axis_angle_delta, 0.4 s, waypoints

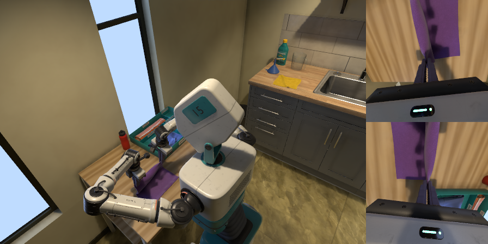R 483 -43 100, 18 0 -98, 98 0 18, 4. L 476 165 99, 17 0 -98, -98 0 -17, 6. Base. Camera -289 524 1132, 55 -56 -62, -75 -66 -7

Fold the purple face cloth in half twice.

right position: 2.8 0.1 -0.7; rotation: -0.03 1.00 0.02 3.7; gripper: 0.0
left position: 2.7 0.0 -0.7; rotation: -0.02 1.00 0.00 3.5; gripper: 0.7
base: 0.0 0.0 0.0
